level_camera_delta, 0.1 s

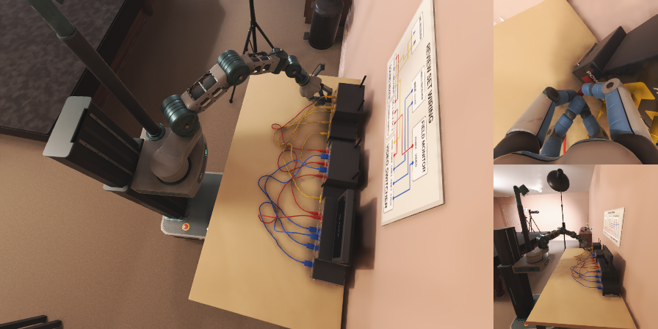R 267 1034 744, 61 78 -12, -20 0 -98, 1, tips 0 -10 158, 28 0 158, 0 10 157, 8 0 143. Base. Camera 1064, -9 92 38, 100 10 0

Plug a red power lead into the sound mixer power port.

R501499498496501490499t500501498i500500501m500486492r499500501 B500500500
